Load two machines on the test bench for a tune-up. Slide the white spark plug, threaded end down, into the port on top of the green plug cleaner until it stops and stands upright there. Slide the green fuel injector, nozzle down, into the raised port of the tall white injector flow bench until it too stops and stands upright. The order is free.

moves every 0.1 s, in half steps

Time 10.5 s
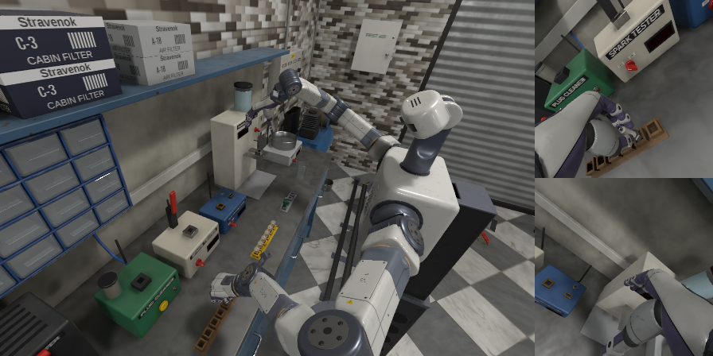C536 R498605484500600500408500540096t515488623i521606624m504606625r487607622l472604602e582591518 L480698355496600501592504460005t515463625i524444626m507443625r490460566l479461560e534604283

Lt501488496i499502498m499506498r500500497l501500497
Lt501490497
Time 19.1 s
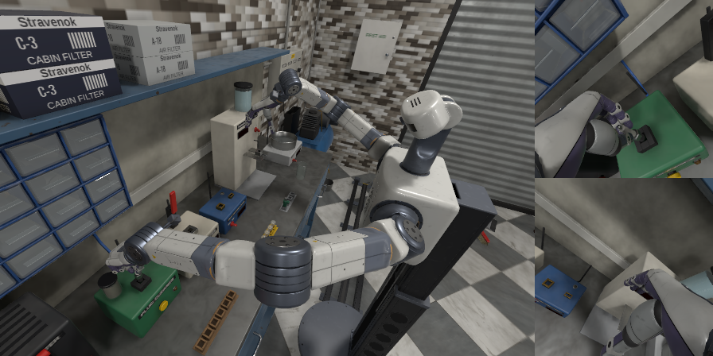C536 R498605484500600500408500540096t515488623i521606624m504606625r487607622l472604602e582591518 L417661352496600502591505460002t514461624i523442625m506446625r490457556l478458551e514592310

hold
L500504500
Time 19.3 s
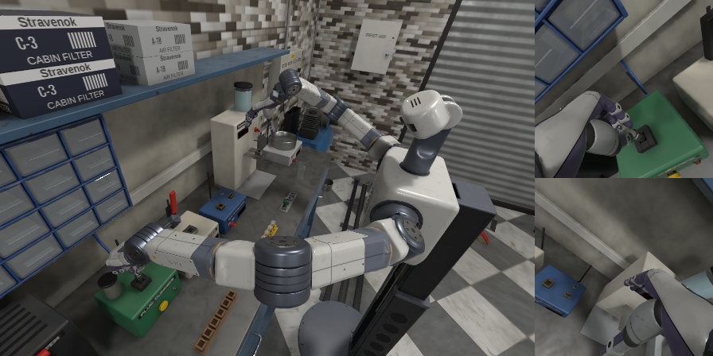C536 R497605484500600500408500540096t515488623i521606624m504606625r487607622l472604602e582591518 L417662352496600502591505460002t514461624i523442625m506446625r490457556l478458551e513592310

L500504500
L500506500
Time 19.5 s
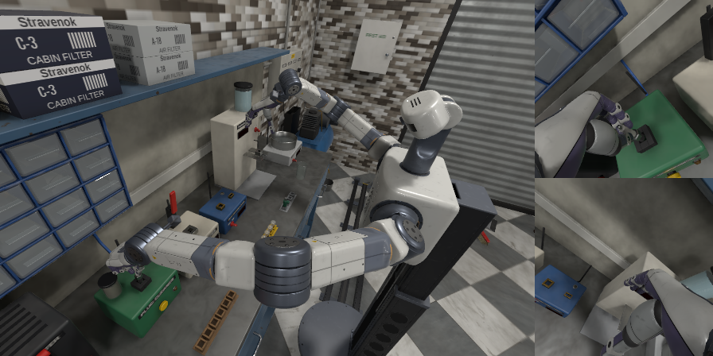C536 R497605484500600500408500540096t515488623i521606624m504606625r487607622l472604602e582591518 L417662352496600502592505460002t514461624i523442625m506446625r490457556l478458551e513592310

L500506500
L500506500
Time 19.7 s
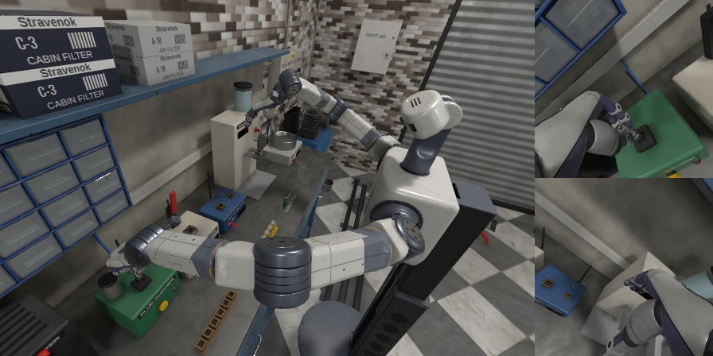C536 R497605484500600500408500540096t515488623i521606624m504606625r487607622l472604602e582591518 L417663352495600502592505460002t514461624i523442625m506446625r490457556l478458551e513592310

L500508500
L500510500
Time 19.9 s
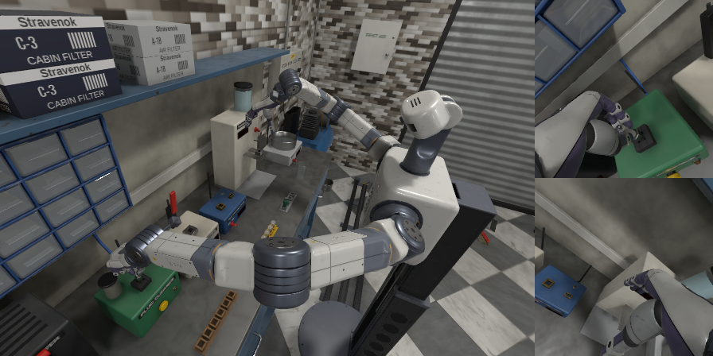C536 R498605484500600500408500540096t515488623i521606624m504606625r487607622l472604602e582591518 L417664352495600502592505460002t514461624i523442625m506446625r490457556l478458551e513593310

L500512500
L500510500
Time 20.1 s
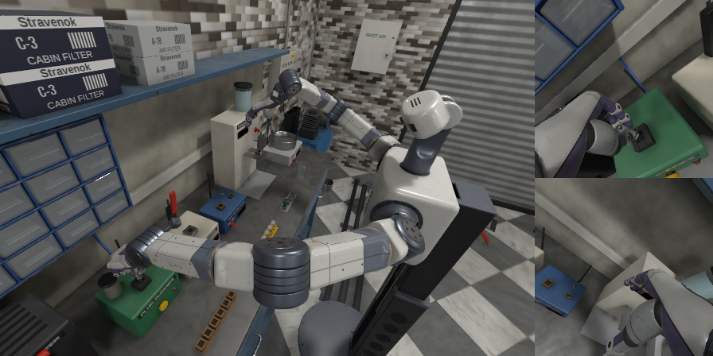C536 R498605484500600500408500540096t515488623i521606624m504606625r487607622l472604602e582591518 L417665352496600502592505460002t514461624i523442625m506446625r490457556l478458551e513593311

L500510500
L500508500
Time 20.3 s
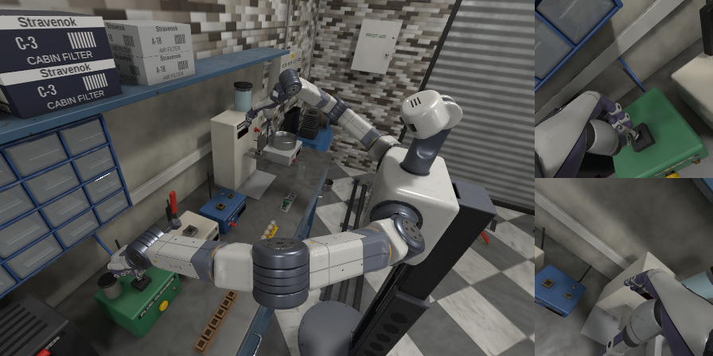C536 R497605484500600500408500540096t515488623i521606624m504606625r487607622l472604602e582591518 L417666352496600502592505460002t514461624i523442625m506446625r490457556l478458551e513594311

L500508500
L500506500e498494507
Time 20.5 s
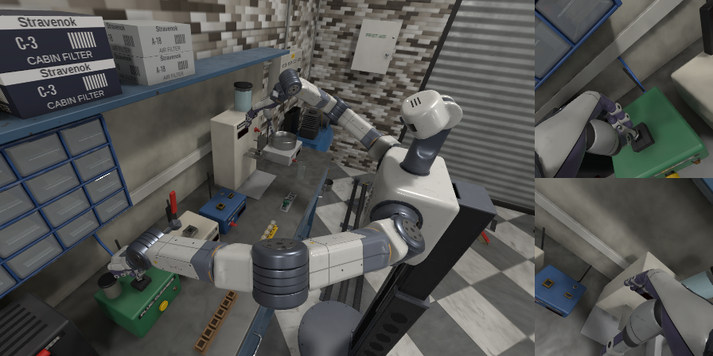C536 R498605484500600500408500540096t515488623i521606624m504606625r487607622l472604602e582591518 L417666352495600502592505460002t514461624i523443625m506446625r490457556l478458551e513594311

L500506500e497492510
L500500500e501502497
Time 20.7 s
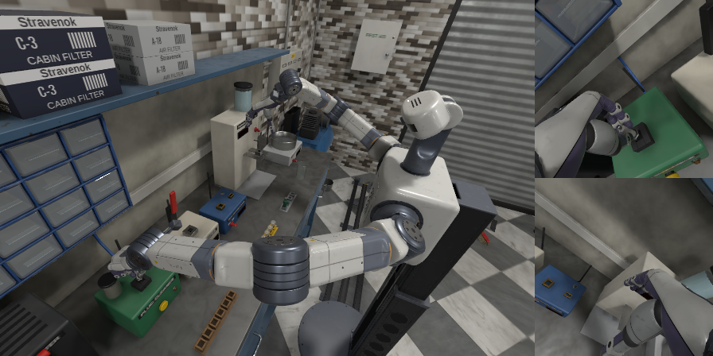C536 R498605484500600500408500540096t515488623i521606624m504606625r487607622l472604602e582591518 L417666352495600502591505460002t514461624i523443625m506446625r490457556l478458551e513593312

Lt501491497
Li499507497
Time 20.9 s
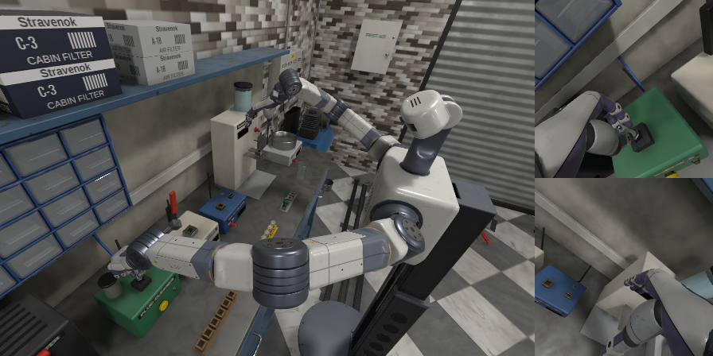C536 R497605484500600500408500540096t515488623i521606624m504606625r487607622l472604602e582591518 L417666352495600502592505460002t514461624i523442625m506446625r490457556l478458551e513594311

hold
hold
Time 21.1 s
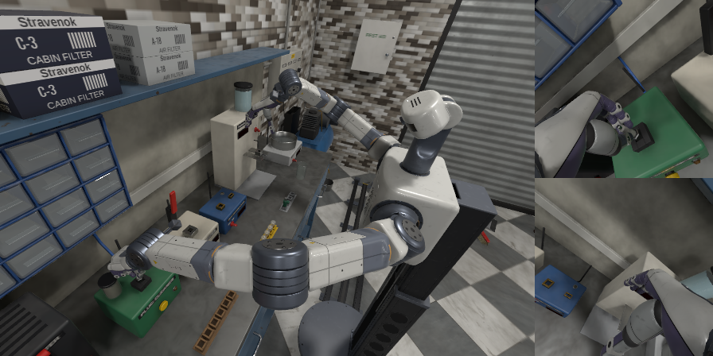C536 R497605484500600500408500540096t515488623i521606624m504606625r487607622l472604602e582591518 L417666352495600502592505460001t514461624i524443625m506446625r490457556l478458551e513594311

hold
Lt500494498i499505498m500502499
Lt500498500i500502500m500501500
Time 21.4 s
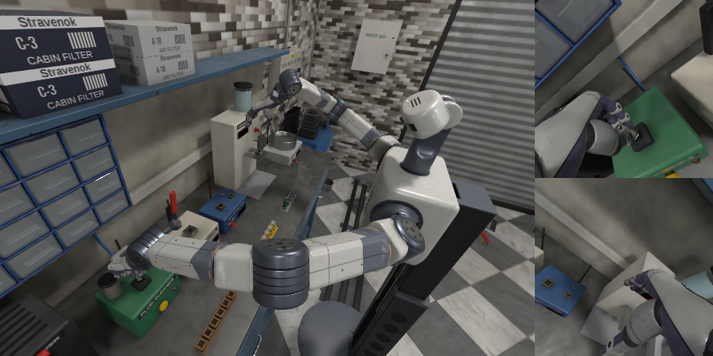C536 R498605484500600500408500540096t515488623i521606624m504606625r487607622l472604602e582591518 L417666352495600502592505460001t514461624i524443625m506446625r490457556l478458551e513594311

Lt500501500i500499500m500499500
Lt500503500i500497500m500497500
Lt500505500i500495500m500494500
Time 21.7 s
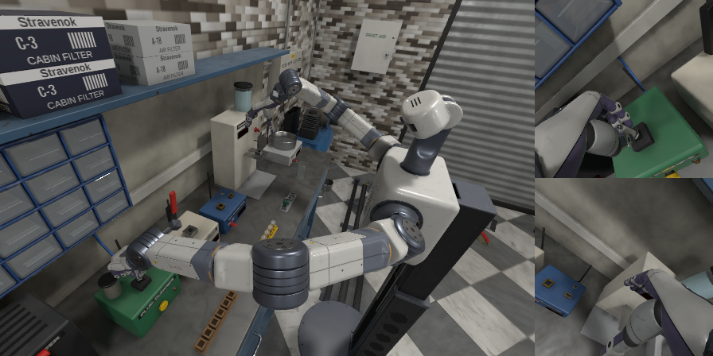C536 R498605484500600500408500540096t515488623i521606624m504606625r487607622l472604602e582591518 L417666352495600502592505460006t514463625i524440625m506444625r490457556l478458551e513594311

Lt501510500i500490500m500489500r500502504l501502503
Lt501508500r500501504l500501503
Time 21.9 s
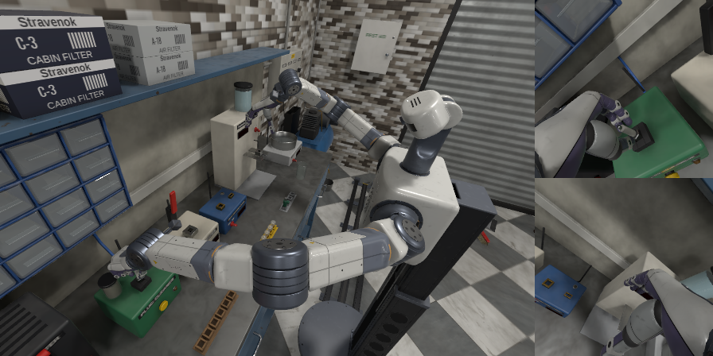C536 R497605484500600500408500540096t515488623i521606624m504606625r487607622l472604602e582591518 L417666352496600502592505460018t515469625i524434625m506437625r490458558l478459552e513594311

Lt501505500i500498500m501496500r500502507l500501504
Li500503500r500500504l500501502
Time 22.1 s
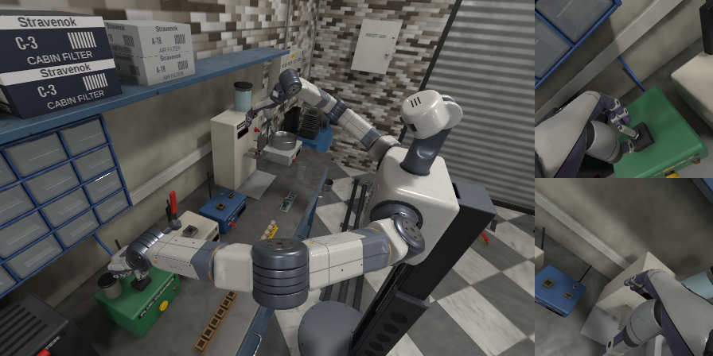C536 R498605484500600500408500540096t515488623i521606624m504606625r487607622l472604602e582591518 L417666352496600502592505460022t515471625i524433625m506435625r490459562l478459555e513594311

Lr500500504l501503504
L500496500t500502500i499499500m500498500r500500502l501502503
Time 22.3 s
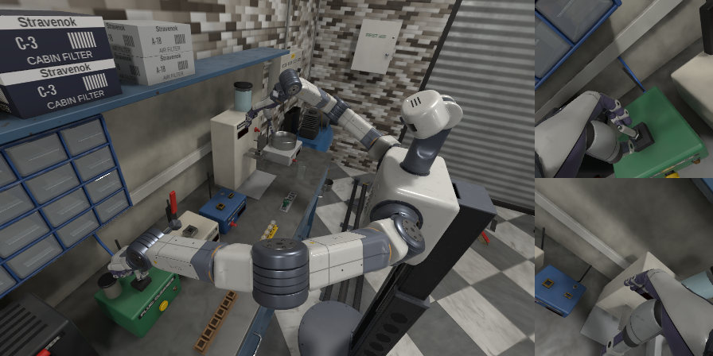C536 R498605484500600500408500540096t515488623i521606624m504606625r487607622l472604602e582591518 L417666352495600502592505460021t515472625i524435625m507435625r490459563l478461556e513594311

L500480500r500500502
L500460500i500498500l500500502
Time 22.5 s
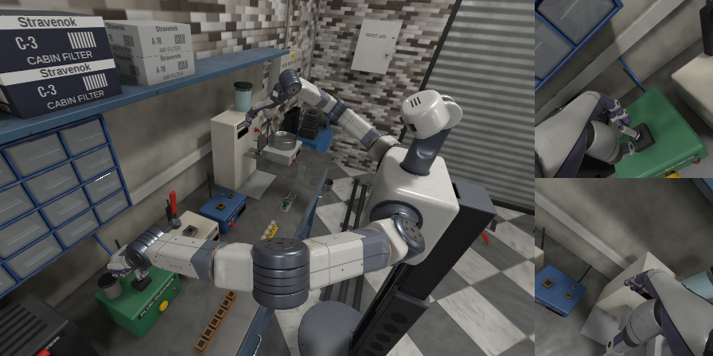C536 R497605484500600500408500540096t515488623i521606624m504606625r487607622l472604602e582591518 L417664352496600502591505460025t515473625i523433625m506433625r490459565l479462558e513594311

L502432499r500501501
L507418497t500505500i500495500m500495500r500501501
